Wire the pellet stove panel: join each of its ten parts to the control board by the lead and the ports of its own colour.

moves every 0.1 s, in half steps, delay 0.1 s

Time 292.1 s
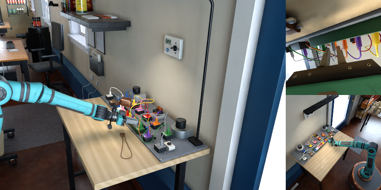C523 R493691589592534521478499597020

R481478483496524526500
R484486485497528530500
R484494485498532536500
R483496483499536540500
R483496481501540545500
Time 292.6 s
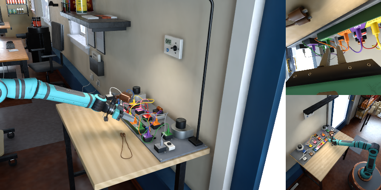C523 R488685585586550505495499600020

R483498479502540547500
R485502479507540546500
R485504479509540544500
R485502479511540542500
R485504479513540543500
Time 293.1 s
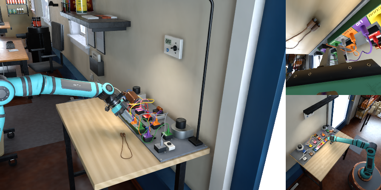C523 R485685581566574486521499598020

R487504480517540543500
R487506480519542542500
R489506480522542540500
R487506480522540538500
R489506480524540537500
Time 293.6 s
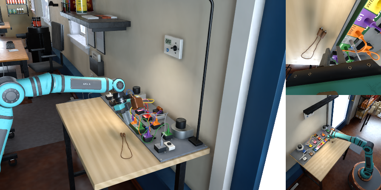C523 R482687576531594482553499585020

R489506480527540533500
R489508480531540532500
R489508480532540530500
R487508482533540530500
R489510482536540526500
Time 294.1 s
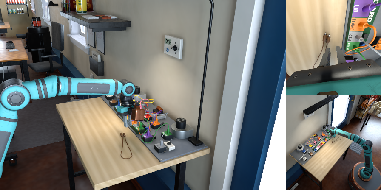C523 R481689572503600499576499565020

R489510482538540525500
R489510482539540521500
R489510484539538519500
R491512482540538517500
R491514482534532514500
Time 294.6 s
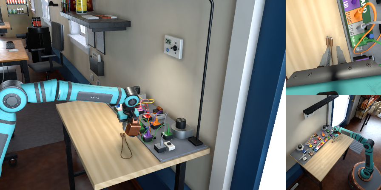C523 R478692568489595528592499539020

R489518482527526509500
R490520486515514505500
R491520492
hold
hold
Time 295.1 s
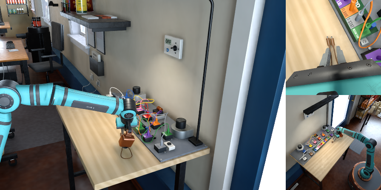C523 R477696565489588547597500523020

hold
R496498501498500500488
R489496518488500496500
R480498535479500494500
R471500552467498490500
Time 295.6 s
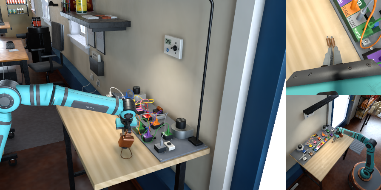C523 R476697566489588546597500522007

R466506557463498490500
R468510557463498490500
R471514550467498492500
R480520533477498494500
R487524516
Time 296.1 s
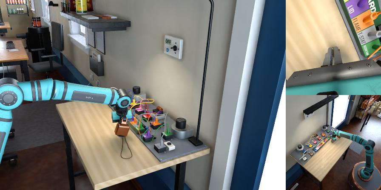C523 R471699577495597522597500524007

R495522503
R496518499
R498512500
R498508500500500500493
hold
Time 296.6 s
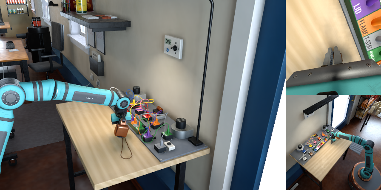C523 R469704579496599517597500524007

hold
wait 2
R492496499
R486494498
R477494494
R473494493
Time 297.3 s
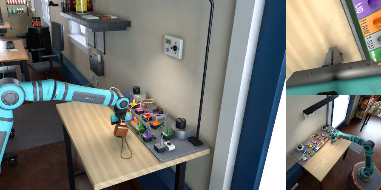C523 R468704579496599517597500524004

R475498494
R483498495500500500510
R490498496500500500507
hold
hold
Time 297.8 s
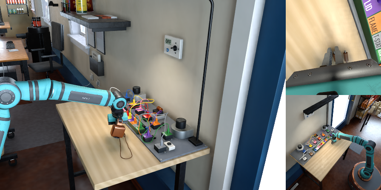C523 R465704578496599517597500524011

R498496500
R498486500
R498472498504500501510
R504462478519500505500
R510460455537500508500
R515470436549500512500
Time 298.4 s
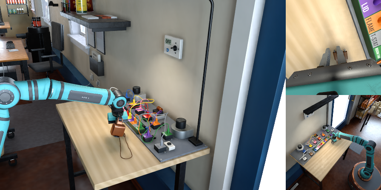C523 R465701577495598520597500524021

R515480434549500512500
R510490455535500508500
R504496478
hold
hold
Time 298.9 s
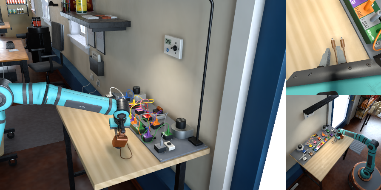C523 R468698566489587547597500524021

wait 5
R498498500
hold
hold
R494506513
R492514525500500502500
R491524531
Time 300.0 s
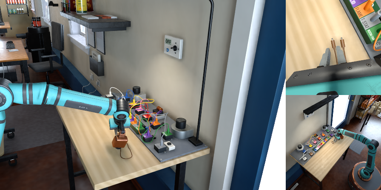C523 R467698567489587547597500524021

R494528525
R495524515
R496516510
R497508504
hold
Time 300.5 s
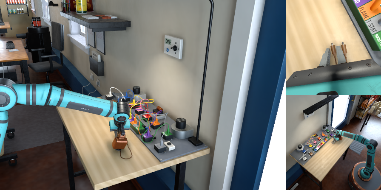C523 R467704572488587547597501524021

hold
R496498499500498500479
hold
hold
hold
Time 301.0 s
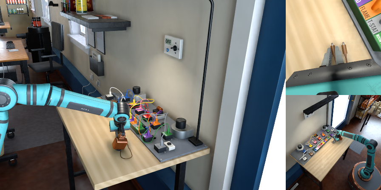C523 R466704572487587547597501525012

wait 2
R498476500
R498450500
R500412500494496497500
R500386498487492496500
R502366498473482489500
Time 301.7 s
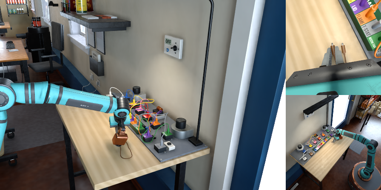C523 R467698572487588546597501525012

R502358498464476486500
R502356498458470483500
R502358498455470480500
R505358497455468478500
R505358497455468476500
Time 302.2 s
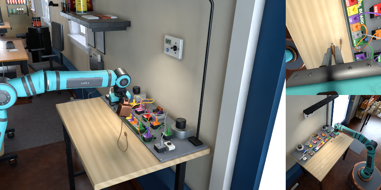C523 R468665571492598517590500544012

R505358497458468475500
R505360497458468471500
R505360497461468469500
R503360496461468467500
R500358498463468465500
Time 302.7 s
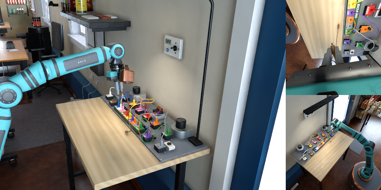C523 R469635570512598486577500564012

R496358499466468464500
R488360502466468462500
R477362502468468460500
R457368505470468459500
R436378509473468457500
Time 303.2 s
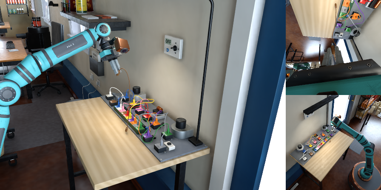C523 R468605571543585468559500580012

R410404515475466455500
R389432522477466454500
R372466525479466454500
R362496527485466459500
R359532529491464470500
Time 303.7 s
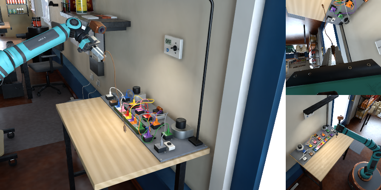C523 R446589575575558469538500592012

R367566530495462483500
R398604526499462494500
R433634525500462498500
R472652534502462502500
R498654550502460502500
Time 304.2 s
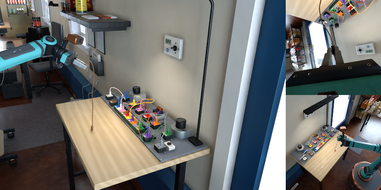C523 R424608581588547490511500599012

R515640578500460502500
R525624604500460502500
R531606627500460502500
R535590640502460502500
R538574646502460500500
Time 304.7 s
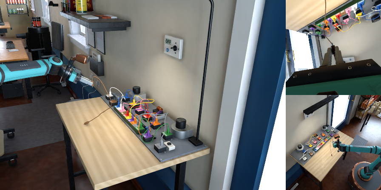C523 R428636602586548516482501598012

R542564651502464500500
R541558653502474500500
R541556653502484500500
R541554653
R542554651
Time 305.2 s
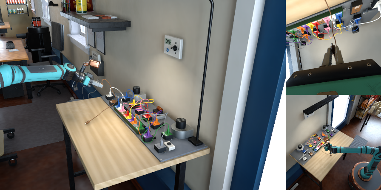C523 R436650634581549533462500592012

R540558649
R538564646
R536574638
R533582627
R524584597
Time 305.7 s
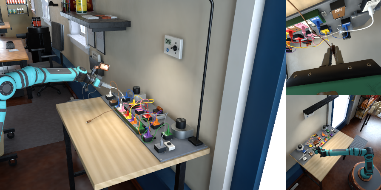C523 R445665666581549533462500592012

R516580563
R508560528
R505538509
R502518500
hold
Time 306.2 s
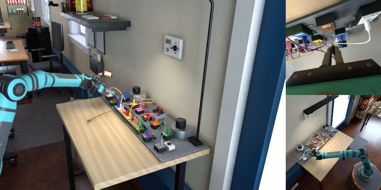C523 R448680678581548534461500592012

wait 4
R501496496
R503496494
hold
hold
hold
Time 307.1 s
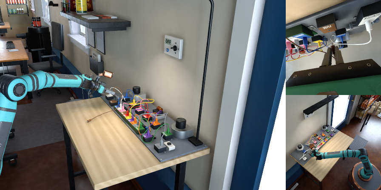C523 R448680677581548534461500592012

R501510496
R501526496
R500540498
R500542498
R500534498
R500526498
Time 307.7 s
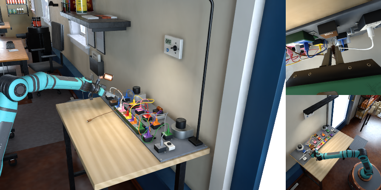C523 R449686677581548534461500592012

R500520498
R500514498
R500510498
R501508496
hold
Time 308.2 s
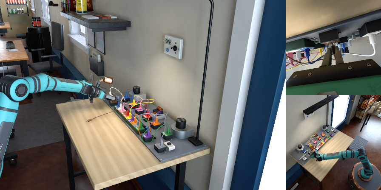C523 R449691677581548534461500592012

hold
R500502498500500502500
hold
hold
R500508498
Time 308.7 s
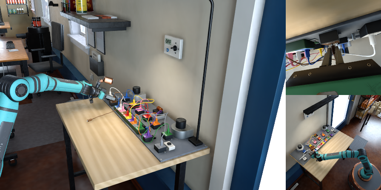C523 R449691677581548534461500592012

R502514498
R502520498
R502522498
hold
hold
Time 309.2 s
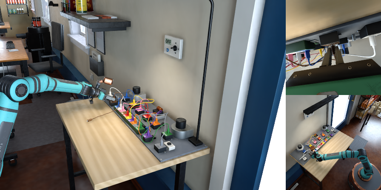C523 R449693677581547535461500592012

R502504498
R500496498
R500494498
hold
hold
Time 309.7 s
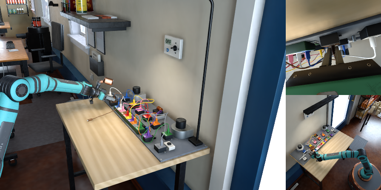C523 R449693677581548534461500592012

R501494496500500500510
R501494496500500500509
hold
hold
R498494498
R487480492
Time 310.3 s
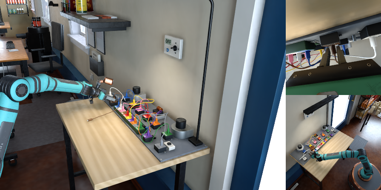C523 R449693677581549534461500592021

R475464482
R462450463496498510500
R458448446493494519500
R460456436486492532500
R467468434481490541500
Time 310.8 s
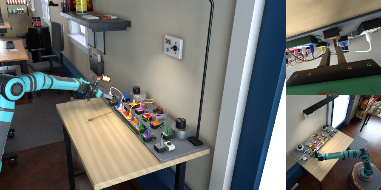C523 R444687674579551534461500592021

R469480434476490549500
R469486432475490551500
R469490430473488550500
R469492430473488550500
R471496430473488550500
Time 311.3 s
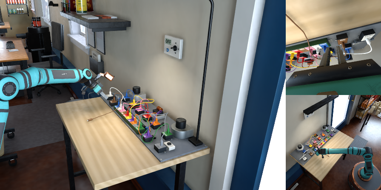C523 R436682658553580528454500589021

R471502430471488550500
R471504428471488550500
R471508428470490548500
R473510429468490547500
R473514429466490545500
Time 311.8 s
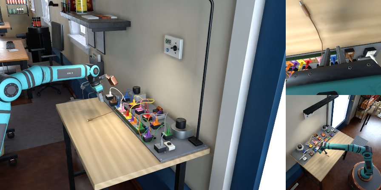C523 R430682643518597513446499584021

R475518431466488545500
R475524431466490545500
R476530435464490545500
R476538439464490543500
R480548448470492535500
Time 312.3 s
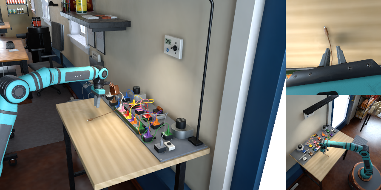C523 R424687629485598489439499579021

R481552458475494526500
R487546471485496516500
R490532484
R495516493
hold
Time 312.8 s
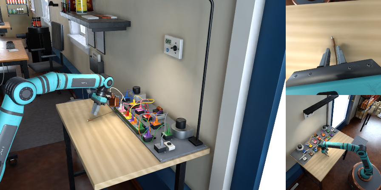C523 R421696621467591473435499576021

hold
hold
R500498498
hold
hold
hold
R498498500
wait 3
R488506490
R477514482498498500500
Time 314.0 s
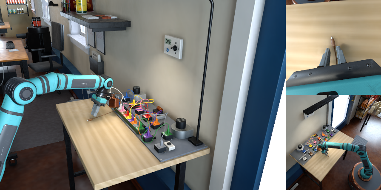C523 R420698621467591473435499576021

R469522477
R473528479
R482526487500498498500
R491520492
R496510497
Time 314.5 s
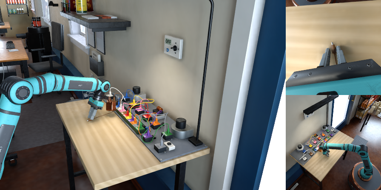C523 R416703617468590472435500576021

hold
hold
R498498498500500500479
hold
hold
